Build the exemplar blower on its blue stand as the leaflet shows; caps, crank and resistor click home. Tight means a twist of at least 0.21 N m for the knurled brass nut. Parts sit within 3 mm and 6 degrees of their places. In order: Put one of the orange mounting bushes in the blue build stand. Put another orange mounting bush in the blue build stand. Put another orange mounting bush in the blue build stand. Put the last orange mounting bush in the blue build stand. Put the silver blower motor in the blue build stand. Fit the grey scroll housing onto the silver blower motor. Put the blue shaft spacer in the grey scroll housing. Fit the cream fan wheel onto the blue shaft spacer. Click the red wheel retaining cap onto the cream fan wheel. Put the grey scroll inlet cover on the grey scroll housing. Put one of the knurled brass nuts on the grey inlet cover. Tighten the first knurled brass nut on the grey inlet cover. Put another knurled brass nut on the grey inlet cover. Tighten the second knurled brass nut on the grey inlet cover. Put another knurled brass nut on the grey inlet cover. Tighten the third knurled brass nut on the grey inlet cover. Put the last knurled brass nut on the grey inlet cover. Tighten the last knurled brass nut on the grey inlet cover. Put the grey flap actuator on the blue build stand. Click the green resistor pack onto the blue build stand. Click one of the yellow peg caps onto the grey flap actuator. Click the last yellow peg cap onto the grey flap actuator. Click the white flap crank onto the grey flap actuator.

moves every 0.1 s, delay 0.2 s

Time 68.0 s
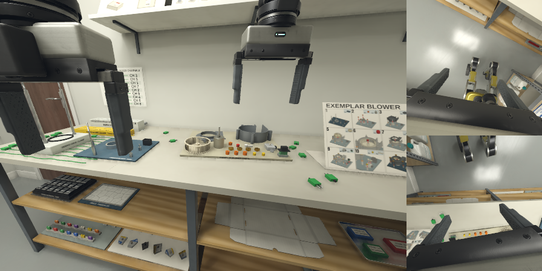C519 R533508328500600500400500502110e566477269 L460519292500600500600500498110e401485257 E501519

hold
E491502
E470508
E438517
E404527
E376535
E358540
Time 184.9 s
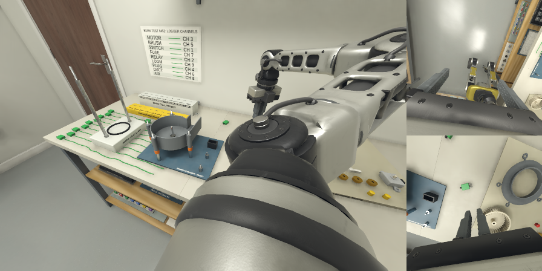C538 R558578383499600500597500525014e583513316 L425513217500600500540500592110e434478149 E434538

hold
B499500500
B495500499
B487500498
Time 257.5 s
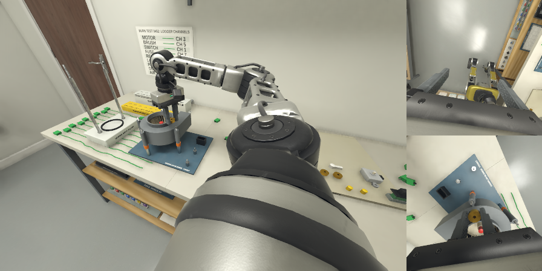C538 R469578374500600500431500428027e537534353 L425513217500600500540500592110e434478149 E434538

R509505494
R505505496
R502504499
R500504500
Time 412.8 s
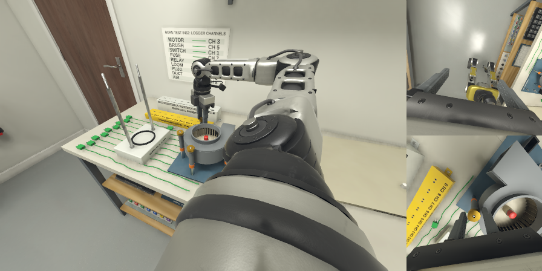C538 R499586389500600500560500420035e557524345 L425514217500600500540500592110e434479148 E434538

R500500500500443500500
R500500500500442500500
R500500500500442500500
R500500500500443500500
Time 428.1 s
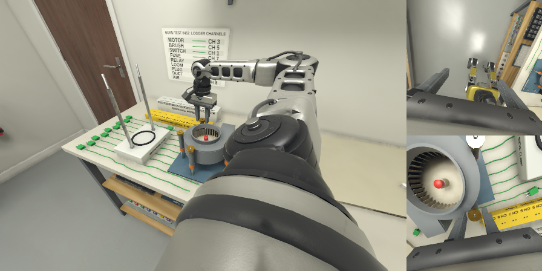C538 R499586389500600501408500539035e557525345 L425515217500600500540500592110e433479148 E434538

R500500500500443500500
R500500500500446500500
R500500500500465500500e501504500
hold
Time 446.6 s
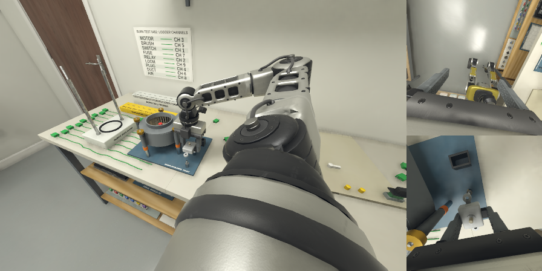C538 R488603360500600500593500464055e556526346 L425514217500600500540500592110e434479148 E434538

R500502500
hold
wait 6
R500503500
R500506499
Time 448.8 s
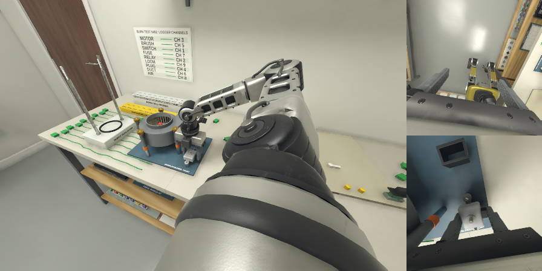C538 R488613360500600500593500463060e553529348 L425514217500600500540500592110e434479148 E434538

R500489500
R502479500500499500500
R510476501499493499500
R519477502498486499500
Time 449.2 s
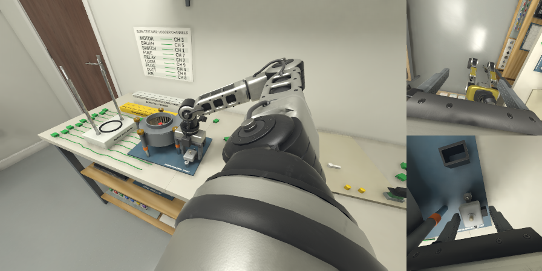C538 R488611360500600500593500463066e553528348 L425514217500600500540500592110e434479148 E434538

R524482502498482499500e520487487
R526487502498481499500e518490487
R526491502497481499500
R527491502497481499500
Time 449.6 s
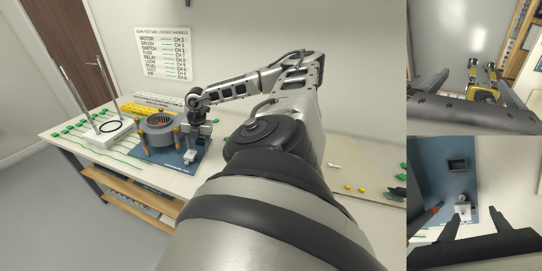C538 R495602361501600499598499480066e560523344 L425514217500600500540500592110e434479148 E434538

R527490502498481498500
R527490502498481498500
R527491503498481499500
R527491503497481499500
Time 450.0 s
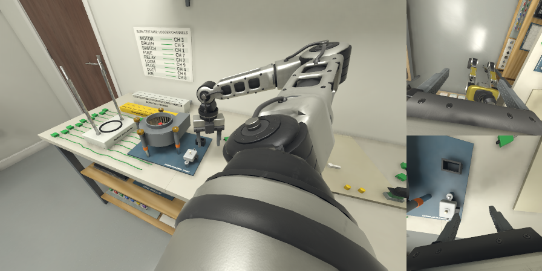C538 R506598361504600496600497507066e567519338 L425514217500600500540500592110e433479148 E434538

R526490502497481498500
R527490502498481498500
R527490503498481499500e512495485
R527490503498481499500
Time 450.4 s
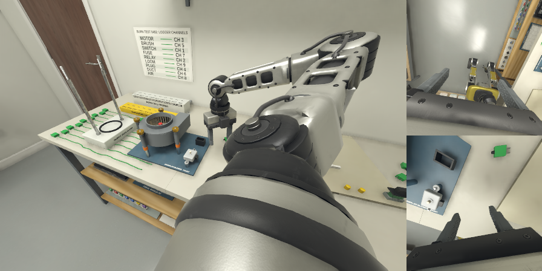C538 R517594362507600493594496535066e572514332 L425514217500600500540500592110e433479148 E434538

R527491503498481498500
R527490502498481498500
R527490502497481499500
R527490503497481499500
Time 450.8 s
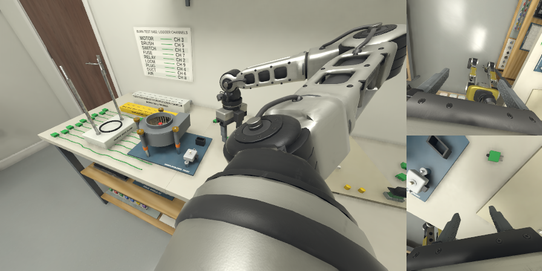C538 R530589364512599493578495562066e576511326 L425514217500600500540500592110e434479148 E434538

R527491503498481498500
R526491503498481498500
R526490503498481499500e508499486
R527490503498481499500e508500486
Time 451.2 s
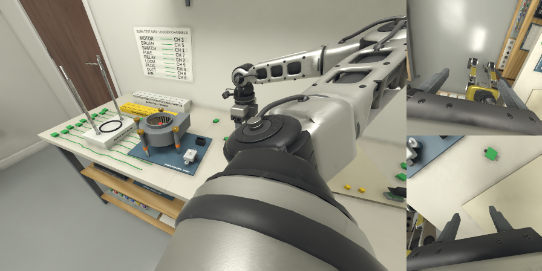C538 R542585365515599493558497581066e580509319 L425514217500600500540500592110e434479148 E434538

R526490503498482499500e507499487
R524491503498483498500
R519493502498486499500
R515495502498490499500
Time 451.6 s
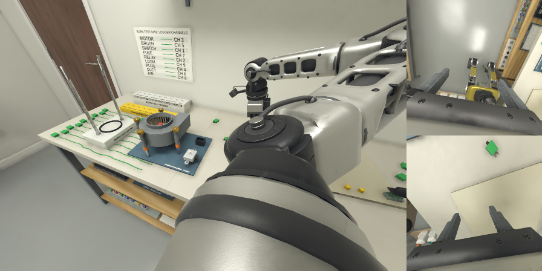C538 R553581366518598495534499594066e583508313 L425514217500600500540500592110e434479148 E434538

R508497501499494499500
hold
hold
hold
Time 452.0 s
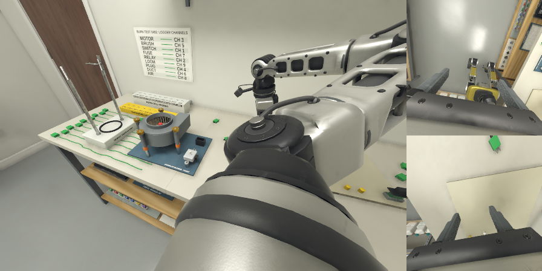C538 R558579367521598495521500598066e584507311 L425514217500600500540500592110e433479148 E434538

B497500500
B491500499
B482500498
B472500496
B462500495
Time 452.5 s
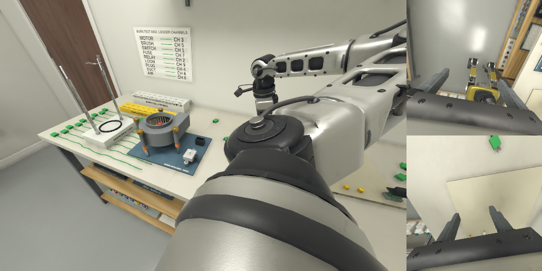C538 R558579367521598495521500598066e585507310 L425515217500600500540500592110e434479148 E434538

B454500494
B447500494
B441501493
B436501492
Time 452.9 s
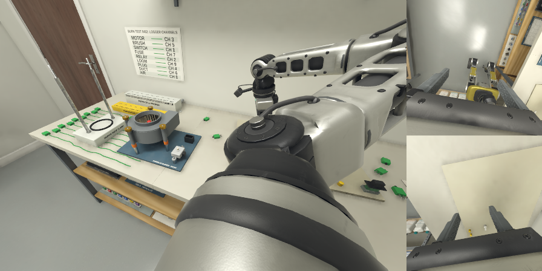C538 R558579367521598495521500598066e584507311 L425515217500600500540500592110e434479148 E434538

B432501491
B430500491
B430500492
B431500492
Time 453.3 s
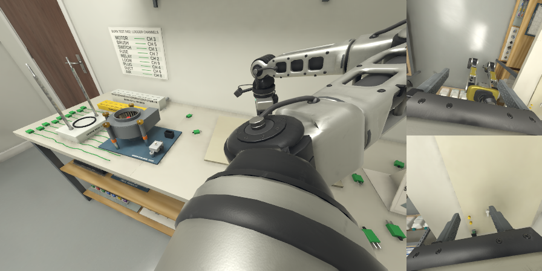C538 R558579367521598495521500598066e584507311 L425515217500600500540500592110e434479148 E434538

R500500500 B433501492
B436501492
B441501492
B447500493
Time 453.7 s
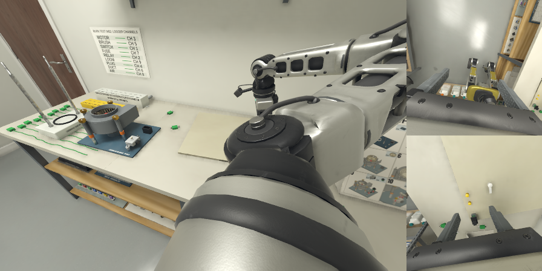C538 R558579367521598495521500598066e584507311 L425514217500600500540500592110e433479148 E434538

B454500494
B462500496
B471500497
B481500498
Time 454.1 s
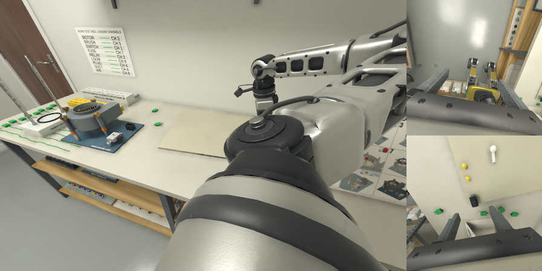C538 R558579367521598495521500598066e586507310 L425514217500600500540500592110e435479148 E434538

B491500498
hold
hold
hold
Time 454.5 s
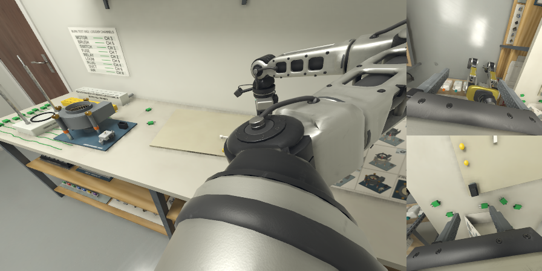C538 R558579367520598495521500598066e584507311 L425514217500600500540500592110e433479148 E434538

hold
R500520501500499500466
R499540503
R498545504500498500500
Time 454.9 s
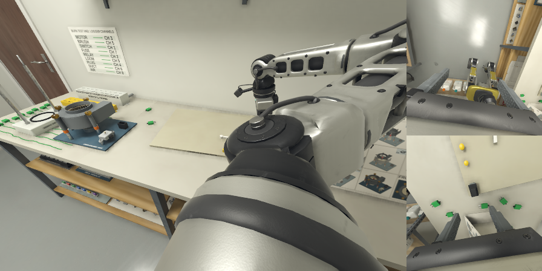C538 R558579367521598495521500598066e584507311 L425514217500600500540500592110e434479148 E434538

R499539503e497514514
R499529501
R499520500
R500510500
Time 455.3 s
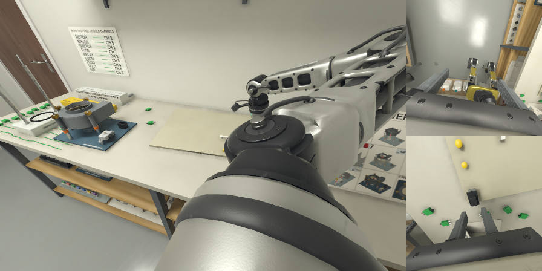C538 R558596368521598496519500598032e583512316 L425514217500600500540500592110e434479148 E434538

hold
hold
hold
hold
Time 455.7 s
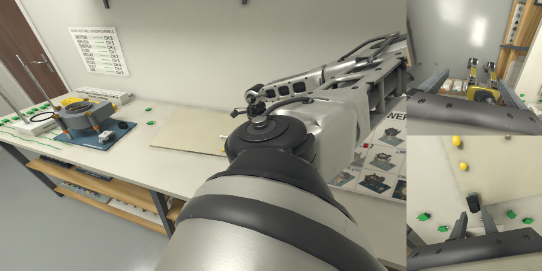C538 R558602368521598496519500598032e582514318 L425515217500600500540500592110e433479148 E434538

hold
hold
R500500501
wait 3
R501512500
R502523500
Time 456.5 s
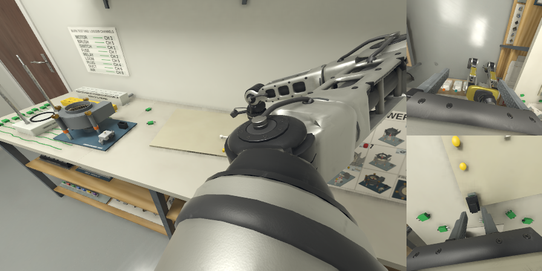C538 R557602368521598496519500598032e582514318 L425515217500600500540500592110e434479148 E434538

R502522500500501500500
R501513499
R500505499
hold
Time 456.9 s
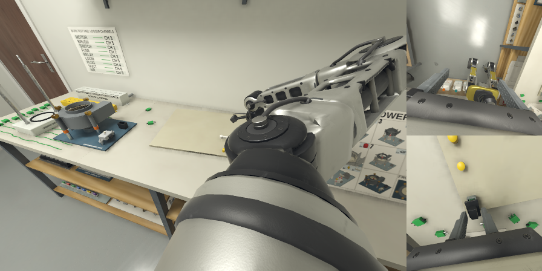C538 R558608368521598496519500598032e581515321 L425514217500600500540500592110e434479148 E434538

hold
hold
R500500500500500500468
hold
hold
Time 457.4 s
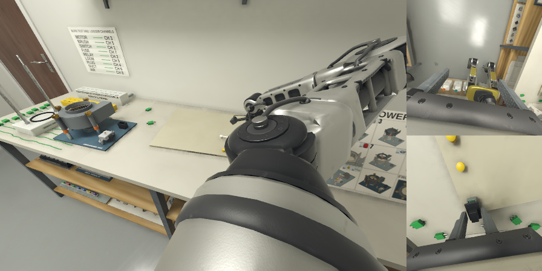C538 R558610368521598496520500598032e581516321 L425515217500600500540500592110e434479148 E434538

hold
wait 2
R500497500
R500490500
R500481500e505497491
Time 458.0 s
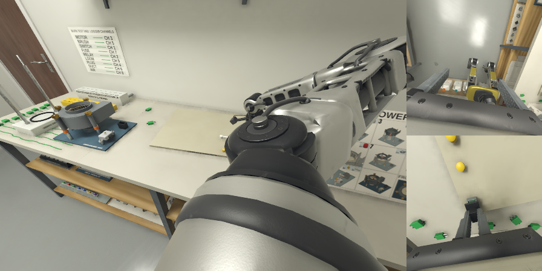C538 R558610368521598496520500598015e581516321 L425515217500600500540500592110e434479148 E434538

R498473500
R488468502500501501500
R475467506500504500500
R466467508500505500500
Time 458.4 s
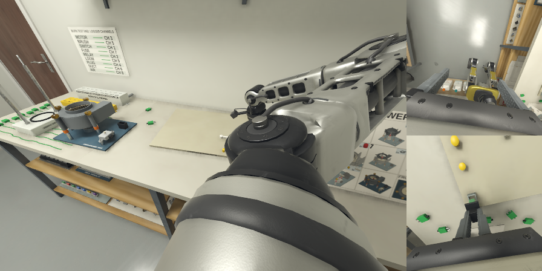C538 R557601368521598496520500598015e582514319 L425514217500600500540500592110e433479148 E434538

R463468509500505500500
R463468508500505500500e488504518
R463468508499506500500e487506520
R465470508500506500500e486507520
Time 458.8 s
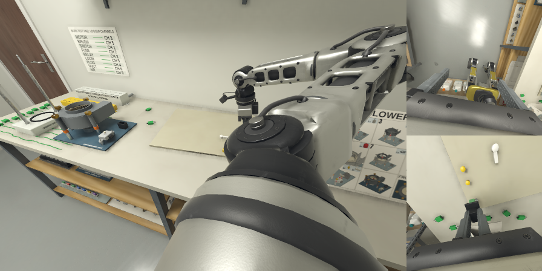C538 R543587372520598495527500596015e579512322 L425514217500600500540500592110e434479148 E434538

R468473507500505500500e484505520
R473477506500504500500
R480482505500503500500
R488490503
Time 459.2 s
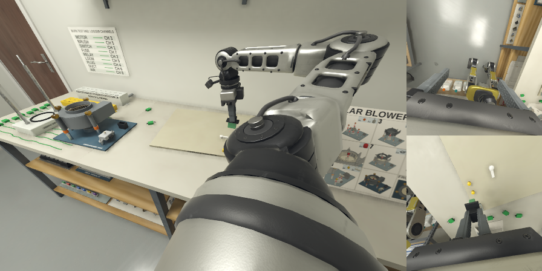C538 R529574375520598493534500594015e573515331 L425515217500600500540500592110e434479148 E434538

R495496501
hold
hold
hold
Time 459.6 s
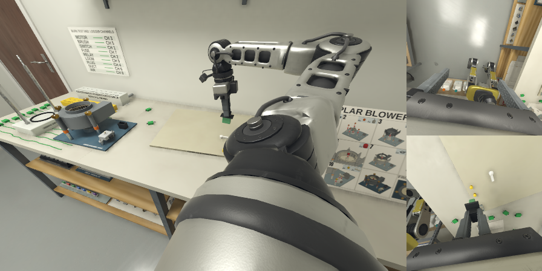C538 R524570376519598493536500593015e570516334 L425515217500600500540500592110e433479148 E434538

hold
B501500500
B505500500
B511500501
B520500502
B528500503
B536500504
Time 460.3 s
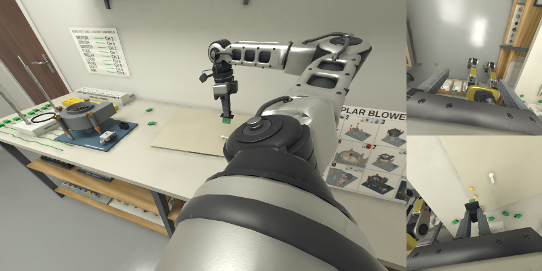C538 R524570376519598493536500593015e570516334 L425515217500600500540500592110e434479148 E434538

B544500504
B550500505
B556501506
B561501506
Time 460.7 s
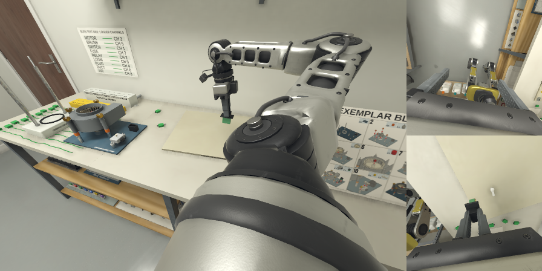C538 R524570376519598493536500593015e572516333 L425515217500600500540500592110e436479147 E434538

B565500506
B568500507
B570500507
B572501507
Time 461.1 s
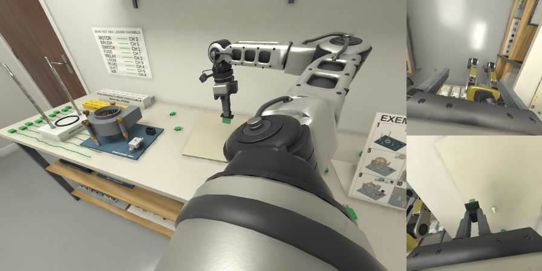C538 R524570376519598493536500593015e573516333 L425515217500600500540500592110e437479147 E434538

B573501507
B572501508
B570500507
B568500507
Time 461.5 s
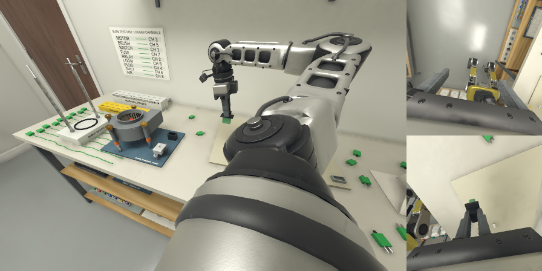C538 R524570376520598493536500593015e574516333 L425515217500600500540500592110e437479147 E434538

B565500506
B561500506
B555500506
B549501505
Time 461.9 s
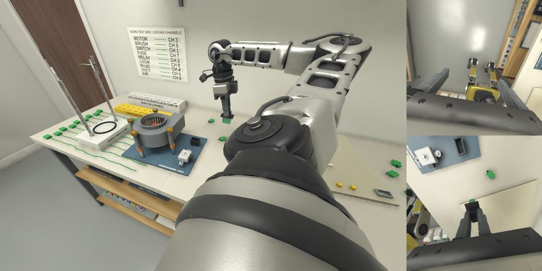C538 R524571376520598493536500593015e573516333 L425515217500600500540500592110e437479147 E434538

B542501504
B535500503
B527500503
B520500502
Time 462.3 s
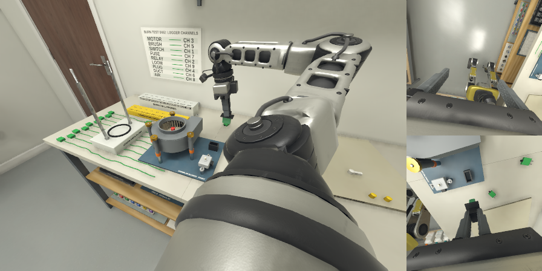C538 R524570376520598493536500593015e572516334 L425515217500600500540500592110e435479148 E434538

B511500501
hold
hold
R494515499 B500500500
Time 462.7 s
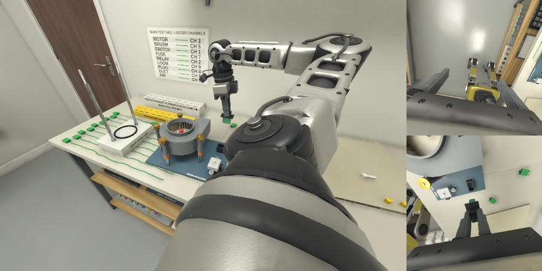C538 R524571376520598493536500593015e570516334 L425515217500600500540500592110e434479148 E434538

R486532499500501500500
R488542499
R496543500
R500541500
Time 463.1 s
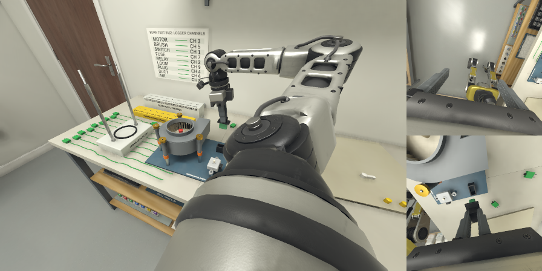C538 R521579375520598492537500593015e568517336 L425515217500600500540500592110e434479148 E434538

R500536500
R500527500
R500518500
R500509500
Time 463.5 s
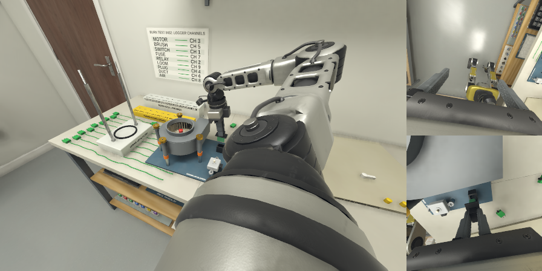C538 R521596375520598492537500593015e565519339 L425515217500600500540500592110e434479148 E434538

hold
R500500500
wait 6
R503503499
R505506498
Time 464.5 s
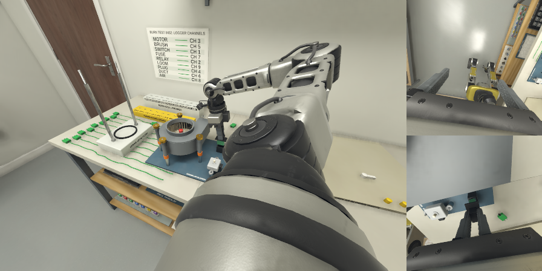C538 R521599375519598493537500593015e564519340 L425515217500600500540500592110e433479148 E434538

R504506498
R502504499
R500504500
R500504500
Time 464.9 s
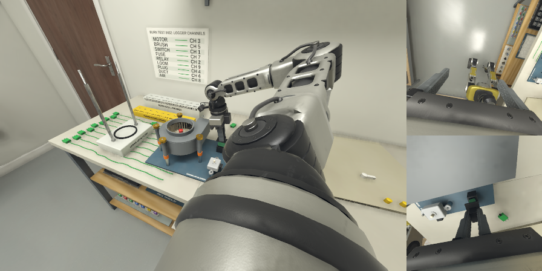C538 R522601375519598493537500593015e564519340 L425515217500600500540500592110e433479148 E434538

R500504500
R500504500
hold
hold
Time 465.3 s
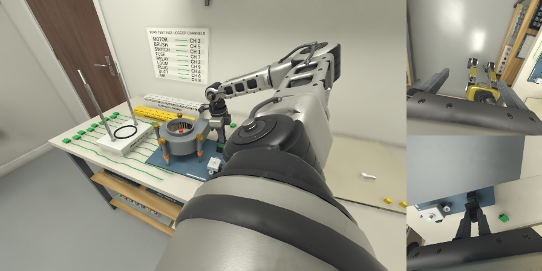C538 R522603375520598493537499593015e564519340 L425515217500600500540500592110e433479148 E434538

hold
R500507500
R500514499
R500517499
